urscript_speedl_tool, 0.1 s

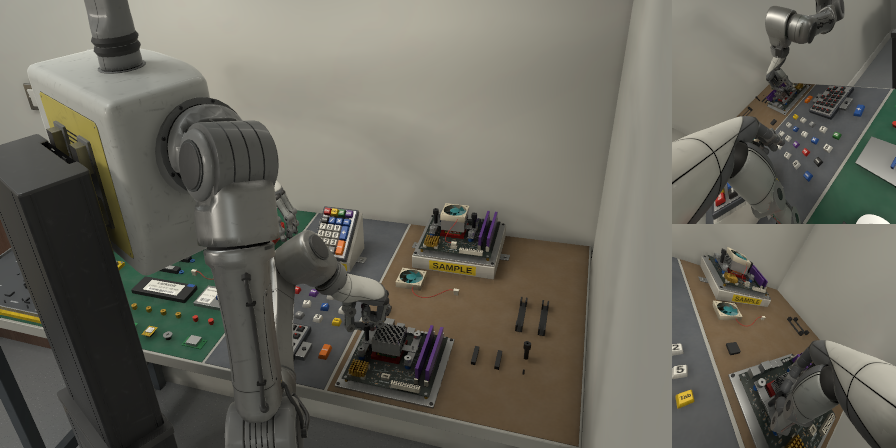R 4 813 970, 1 100 1, 98 -1 21, 1, tips 18 38 121, 19 61 123, 7 49 68, -11 47 60. L -216 747 1274, 1 100 0, -76 0 65, 104, tips 9 10 133, 25 -112 135, 7 -113 135, -11 -113 131. Base. Camera 880, -4 51 86, 100 7 0

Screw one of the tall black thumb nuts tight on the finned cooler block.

speedl(in_tool([-0.003, -0.004, 0.000, 0.05, 0.01, 2.09]), a=5) # right
rq_move(255) # right
set_thumb([0.000, 0.000, 0.000]) # right
set_index([0.000, 0.000, 0.000]) # right
set_middle([0.000, 0.000, 0.000]) # right
set_ring([0.000, 0.000, 0.000]) # right
speedl(in_tool([0.000, 0.000, 0.000, 0.00, 0.00, 0.00]), a=5) # left
rq_move(0) # left
set_thumb([0.000, 0.000, 0.000]) # left
set_index([0.000, 0.000, 0.000]) # left
set_middle([0.000, 0.000, 0.000]) # left
set_ring([0.000, 0.000, 0.000]) # left
set_base([0.000, 0.000, 0.00])
